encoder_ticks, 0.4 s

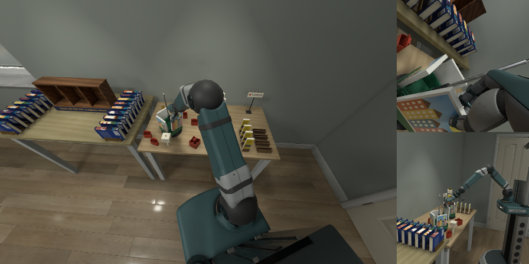R joints -7 39 96 -2 -28, 719 75 231, 25 -25 -94, 87 48 10, 7, tips 16 34 125, 22 56 125, 5 56 125. Torso joints 646. Base. Head -19 50. Camera 13 148 873, 60 -21 -77, -32 -95 0
1972,2497,3143,2021,1731,7,16,34,125,22,56,125,5,56,125,646,0,0,2048,1835,2621

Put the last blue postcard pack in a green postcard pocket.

1958,2530,3088,2053,1701,0,17,49,119,21,47,122,5,48,122,646,0,0,2048,1834,2621
